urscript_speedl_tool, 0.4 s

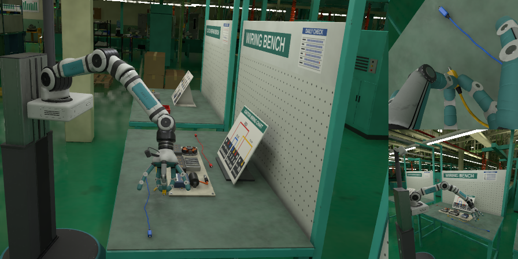R -74 611 1323, 4 84 -54, 6 54 84, 3, tips 0 -3 137, 90 -29 145, 12 6 142, -12 6 142, -90 -29 145. Base. Camera 1531, 2 27 96, 100 -6 0

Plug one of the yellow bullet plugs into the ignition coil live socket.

speedl(in_tool([-0.054, 0.175, -0.159, -0.74, 0.05, 0.31]), a=5)
rq_move(255)
set_thumb([0.000, 0.000, 0.000])
set_index([0.000, 0.000, 0.000])
set_middle([-0.003, 0.000, 0.000])
set_ring([0.005, -0.003, -0.004])
set_little([0.000, 0.000, 0.000])
set_base([0.000, 0.000, 0.000])
